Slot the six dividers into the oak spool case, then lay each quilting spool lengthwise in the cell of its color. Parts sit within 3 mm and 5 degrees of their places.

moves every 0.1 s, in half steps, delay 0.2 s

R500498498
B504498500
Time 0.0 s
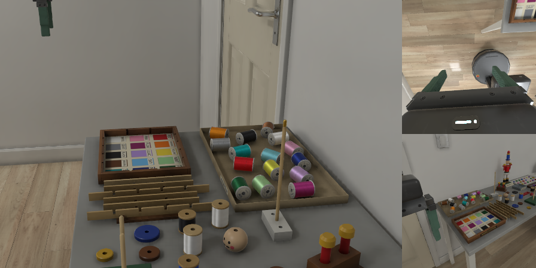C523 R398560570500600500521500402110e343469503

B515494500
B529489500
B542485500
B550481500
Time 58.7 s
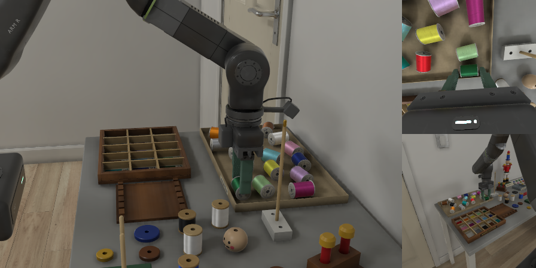C523 R520613456500600500516500401042e449497473

hold
R498486500
R498470500
R498458502
R496452504500502500500
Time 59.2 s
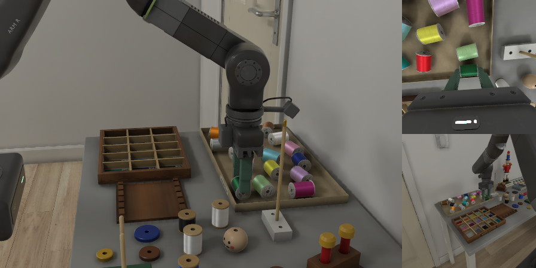C523 R520611456500600500516500401042e448496473

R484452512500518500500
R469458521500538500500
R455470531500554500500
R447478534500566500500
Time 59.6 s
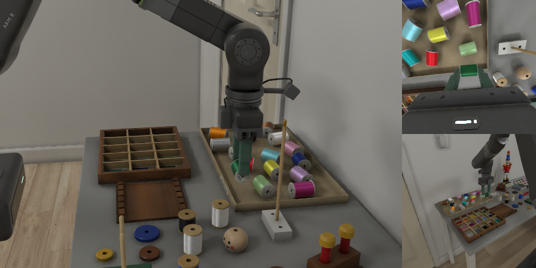C523 R518602457500600500506500400042e441490474

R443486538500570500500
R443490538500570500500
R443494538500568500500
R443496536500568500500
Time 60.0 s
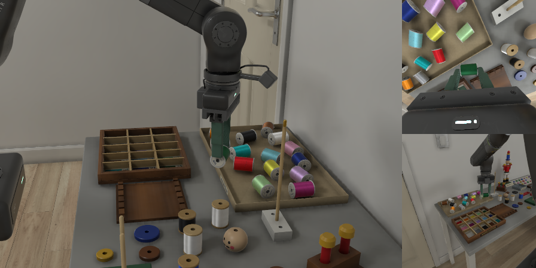C523 R507598465500600500459500409042e432483478

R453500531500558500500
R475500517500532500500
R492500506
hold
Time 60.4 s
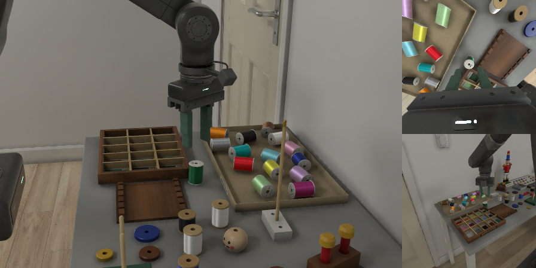C523 R496597472501600499424500435040e425480480

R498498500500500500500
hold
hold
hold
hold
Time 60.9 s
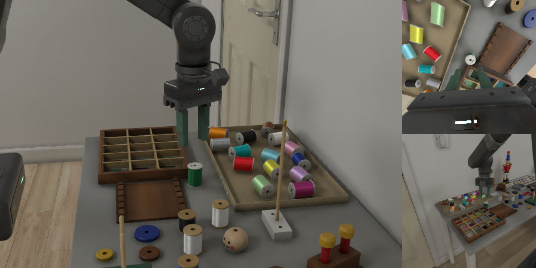C523 R496597472500600499423500436040e425480480

hold
R498502500492504496503
R500504500484512492500
R500506502476518487500
R498508504468524485500
R498510504462526483500
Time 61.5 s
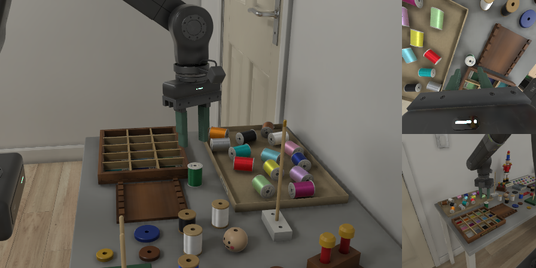C523 R496599472506599485417497445043e424479483

R500510504463526481500
R500508504463526481500
R498508502463528481500
R498510502465526481500
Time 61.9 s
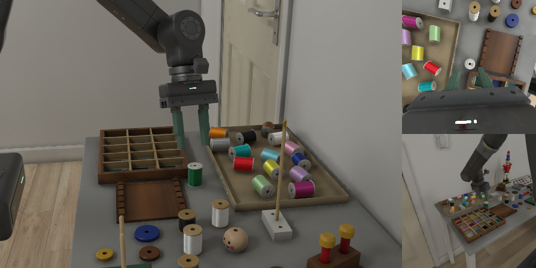C523 R497601473512591460408495461043e426481491

R496514502468522483500
R496520502478516487500
R498526500488510494500
R498522500
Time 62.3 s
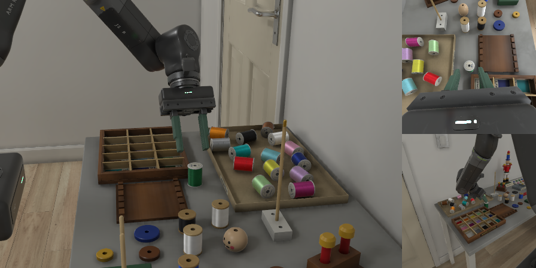C523 R496604474514578439403499477043e432487498

R498514500
hold
R498502498
hold
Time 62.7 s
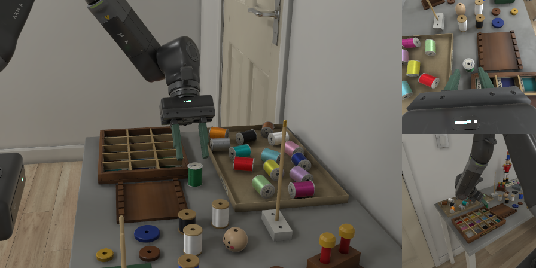C523 R496608474514577437402500478043e435490500

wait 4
R500498498
hold
hold
hold
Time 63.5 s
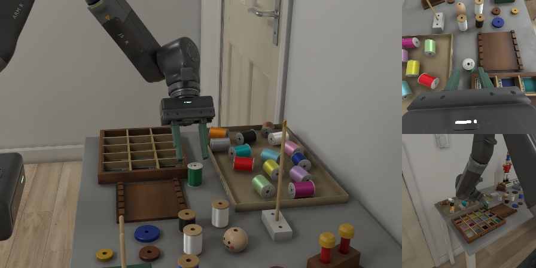C523 R496608474514577437402500478043e435490500

R500508492
R502518484
R503524478
R501522478
R501518482500500498500
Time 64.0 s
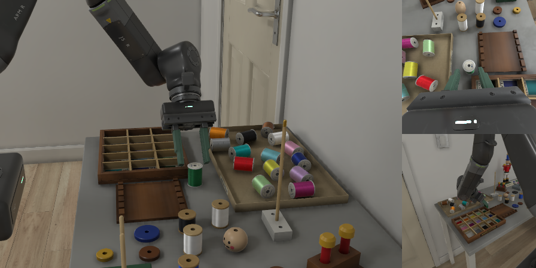C523 R497611471514577437402500478043e438491499

R502512488
R500508494
hold
R498500498
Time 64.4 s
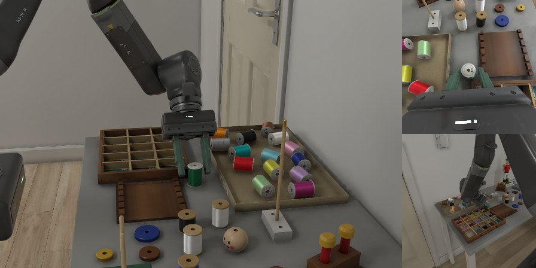C523 R498614468514577437402500478043e440493498

R500498498500500500484
hold
hold
hold
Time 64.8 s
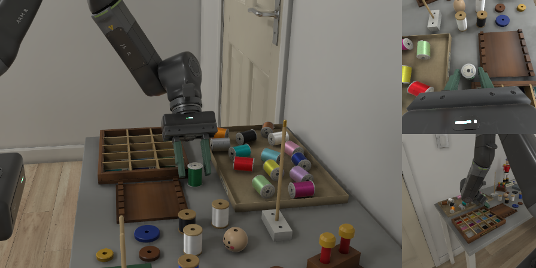C523 R498614468514577437402500478043e441493498

hold
hold
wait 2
R498488500506500500500
R498478500514500502500
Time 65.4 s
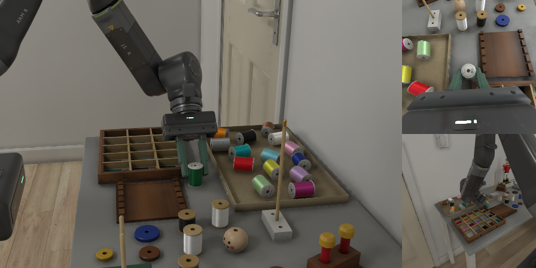C523 R498614468514577437402500478030e441493498

R498482498528500507500
R498494500540500509500
R498498500546500509500
R498498500548500511500
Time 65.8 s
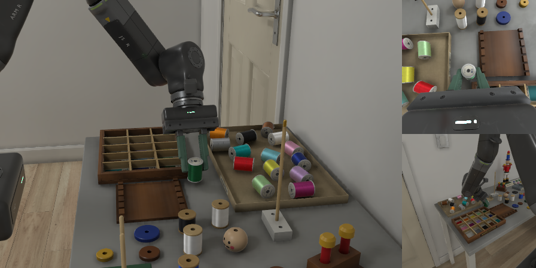C523 R498612468511588453402500478030e436488492

R500498500548500511500
R500500502550500511500
R498500502550500511500
R496498502550500511500
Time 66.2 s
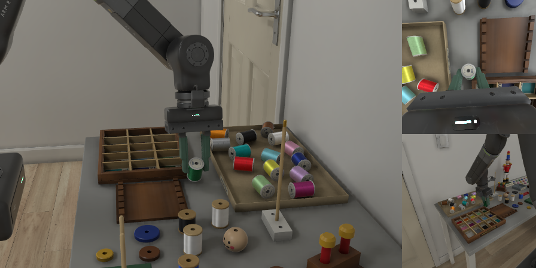C523 R498612468503599487402500478030e434485483

R496498504550500511500
R498498504550500509500
R498500504550500509500
R498500502550500511500
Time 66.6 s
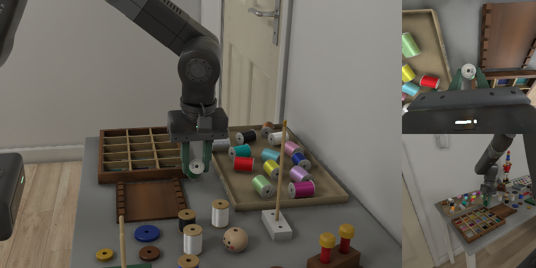C523 R498612469495597523402500479031e438487472

R498498502550500511500
R498498502550500509500
R498498502546500509500
R498500502542500509500
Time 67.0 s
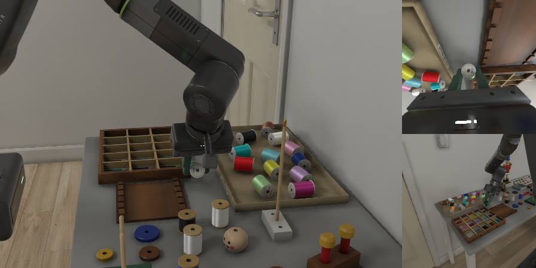C523 R498612469488582556402501479031e445495461

R498506502532500507500
R498514502520500505500
R498514502
R496512502502500502511
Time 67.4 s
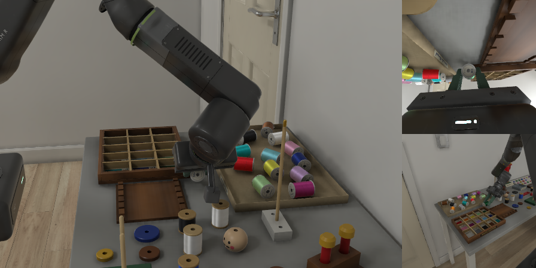C523 R498613469484565574402501479031e452503453

R498506502500500500500
hold
hold
hold
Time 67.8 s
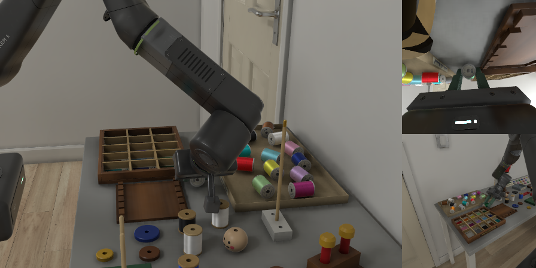C523 R498615469484564575402500479038e453505452

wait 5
R498498502
hold
hold
R500482490
R503466478498500500500
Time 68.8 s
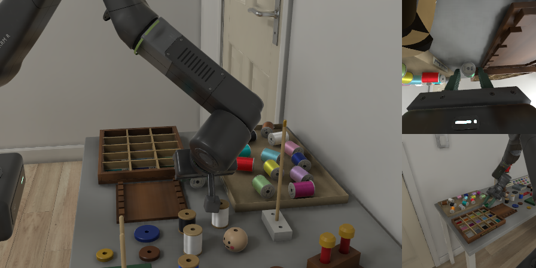C523 R498615469484564575402500479042e453505452

R503460474490500498500
R503462478482500495500
R500474492468500493500
R498488506458500491509
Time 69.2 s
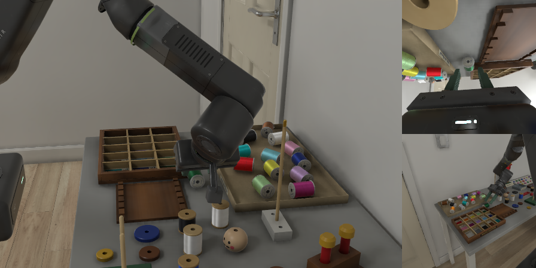C523 R499608464485569570402500479042e448499453

R496496514452500489500
R496496514450500489500
R494496512450500491500
R496494512452500491500
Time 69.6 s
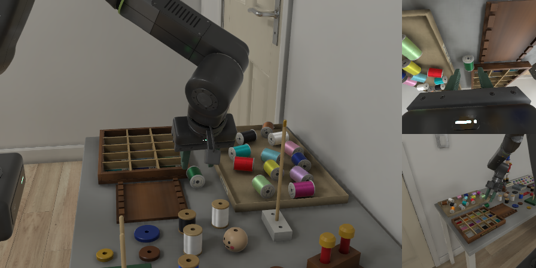C523 R498606466491590543402500479050e440489464

R498494512454500489500
R496496510458500491500
R496502508468500493500
R498508504480500495500
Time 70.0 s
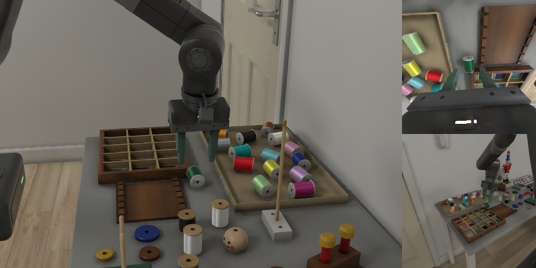C523 R498605468498599511402500479051e432484476

R498510502488500498500
R498508500492500498500
R498504502
hold
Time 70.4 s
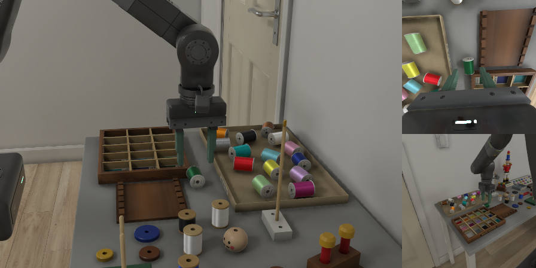C523 R498607469500600500402500479051e432484479

hold
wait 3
R498498498
hold
hold
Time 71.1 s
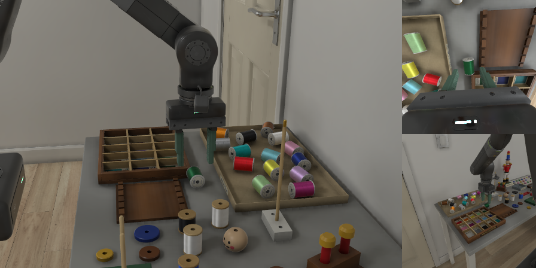C523 R497608469500600500402500479051e432484479

hold
R498492500500500500488
R498486500
hold
R498500500
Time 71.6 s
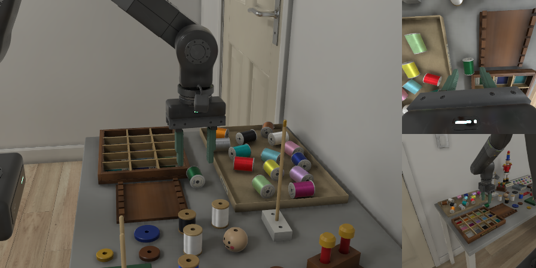C523 R497606469500600500402500479041e431483479

R498508500
R498510500
hold
hold
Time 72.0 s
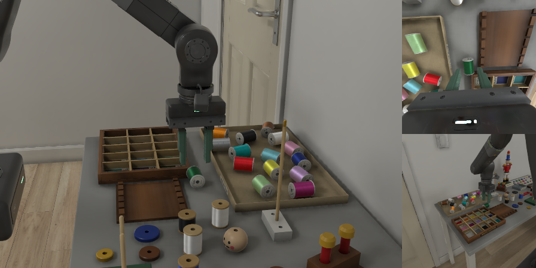C523 R497608469500600500402500479039e432484479

hold
R500494502500486500512
R500490502500472500500
R500488500500458500500
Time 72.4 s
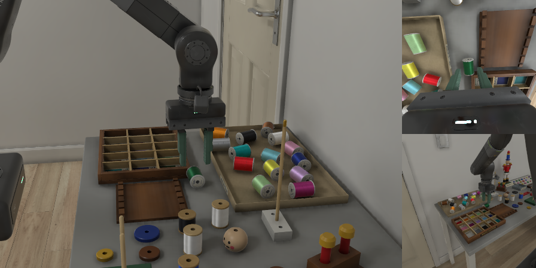C523 R497607469500600500403500475039e432484479

R500490500500446500500
R502494500500440500500
R502496500500438500500
R500496500500438500500
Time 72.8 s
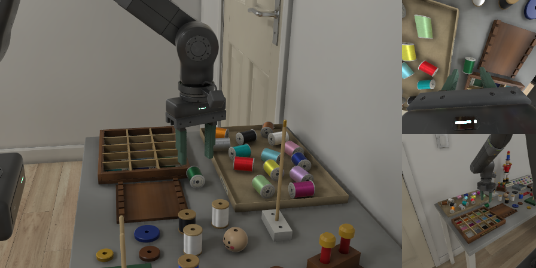C523 R498605469500600500419500441051e431483479

R500496500500438500500
R500498502500438500500
R500500502500438500500
R500500500500438500500
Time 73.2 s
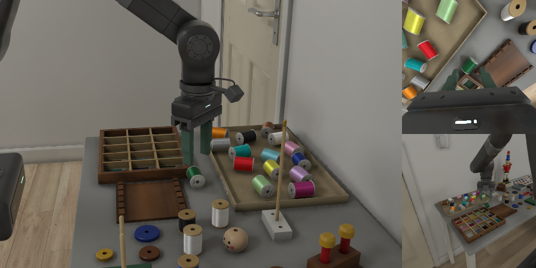C523 R498605469500600500454500411051e431483479

R502500500500440500500
R502500500500442500500
R500502500500446500500
R500504500500458500500
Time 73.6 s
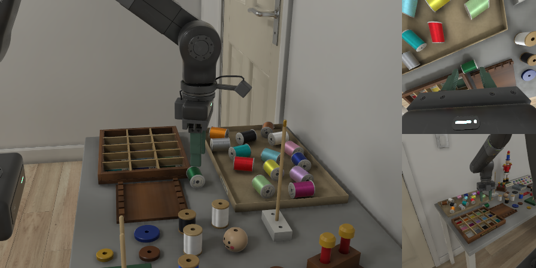C523 R499605469500600500497500400051e432484479

R500506500500470500500
R498506500
R498508500500496500500
hold
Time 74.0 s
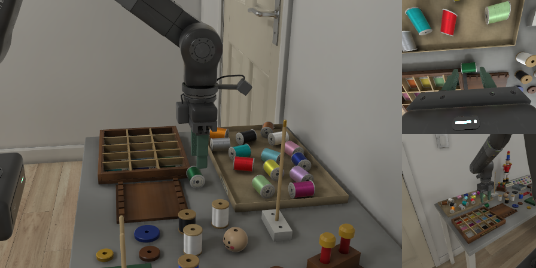C523 R499607469500600500520500402051e433484479

hold
hold
R498514502
R498526502
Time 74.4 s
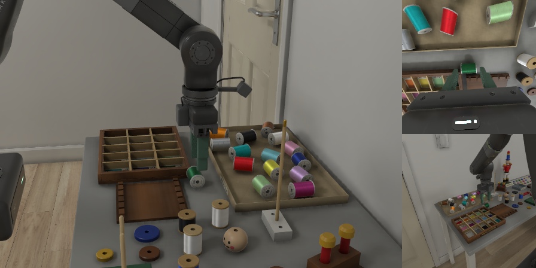C523 R499607469500600500521500402051e433485479

R498526502500498500500
R498516500
R498508500
hold
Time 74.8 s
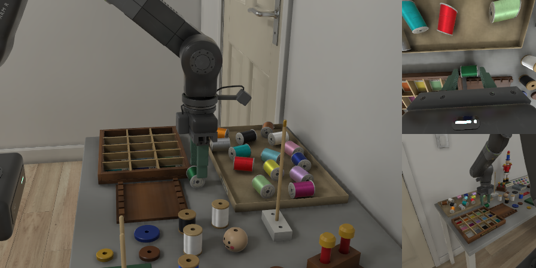C523 R499613469500600500522500402051e436487480

hold
R498498500500500498489
hold
hold
hold
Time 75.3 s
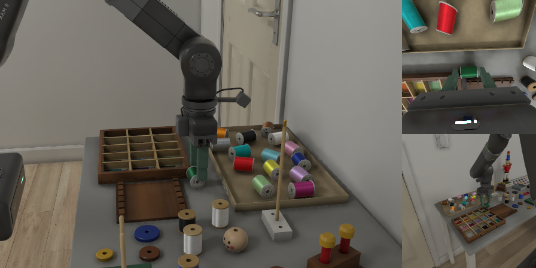C523 R499613469500600500522500402051e436487480

hold
hold
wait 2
R500486500
R500472500
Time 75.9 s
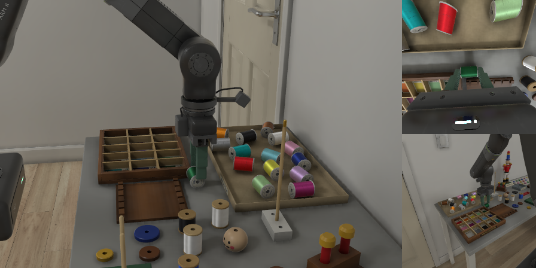C523 R499613469500600500522500402042e436487480

R498458500
R496452502500498500500
R490452506500480502500
R486458512500460500500
